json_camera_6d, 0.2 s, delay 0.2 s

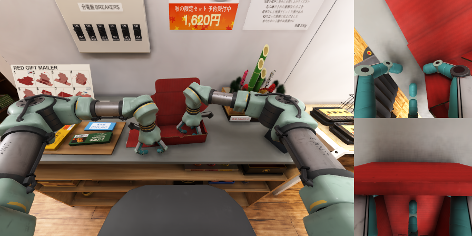R 71 79 657, 0 74 68, -41 62 -67, 38, tips 0 -29 130, 23 13 129, -22 13 130. L -111 144 571, 0 74 67, -10 -67 74, 46, tips 0 31 132, 27 -16 133, -27 -15 133. Base. Head 0 42. Camera 498, 0 -74 -67
{"right": {"position": [0.071, 0.079, 0.657], "rotation": [0.914, 0.275, -0.297, -0.405, 0.618, -0.674], "gripper": 0.038, "thumb": [0.000, -0.029, 0.130], "index": [0.023, 0.013, 0.129], "middle": [-0.022, 0.013, 0.130]}, "left": {"position": [-0.111, 0.144, 0.571], "rotation": [-0.995, 0.067, -0.076, -0.101, -0.668, 0.737], "gripper": 0.046, "thumb": [0.000, 0.031, 0.132], "index": [0.027, -0.016, 0.133], "middle": [-0.027, -0.015, 0.133]}, "base": [0.000, 0.000, 0.000], "head": [-0.001, 0.731]}

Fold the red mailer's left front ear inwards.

{"right": {"position": [0.071, 0.088, 0.662], "rotation": [0.914, 0.271, -0.302, -0.406, 0.610, -0.681], "gripper": 0.045, "thumb": [0.000, -0.030, 0.132], "index": [0.026, 0.015, 0.132], "middle": [-0.026, 0.015, 0.133]}, "left": {"position": [-0.077, 0.130, 0.589], "rotation": [-0.995, 0.066, -0.076, -0.101, -0.669, 0.736], "gripper": 0.046, "thumb": [0.000, 0.031, 0.133], "index": [0.028, -0.015, 0.133], "middle": [-0.027, -0.015, 0.133]}, "base": [0.000, 0.000, 0.000], "head": [-0.001, 0.732]}
